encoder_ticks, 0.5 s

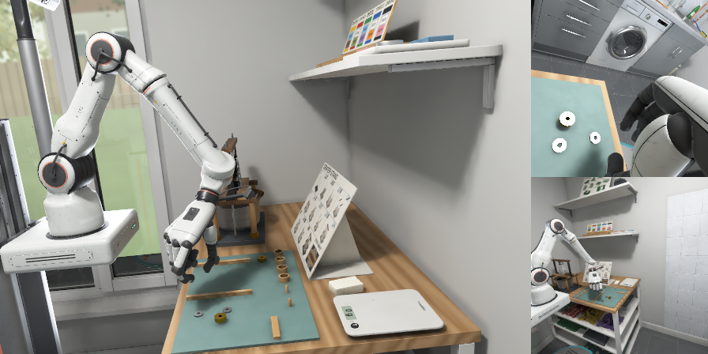R joints 9 25 123 -57 70 126, 425 -183 94, -2 1 -100, -60 -80 0, 23, tips 23 35 154, 24 97 156, 9 62 105, -14 57 94, -30 56 85. Torso joints 586. Base. Camera 589 -1141 554, 3 98 -21, 100 -5 -8
2149,2331,3443,1404,2840,3480,23,23,35,154,24,97,156,9,62,105,-14,57,94,-30,56,85,586,0,0,2048

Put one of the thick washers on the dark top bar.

2212,2427,3398,1421,2805,3569,21,23,37,154,24,95,156,9,62,105,-14,57,94,-30,56,85,586,0,0,2048
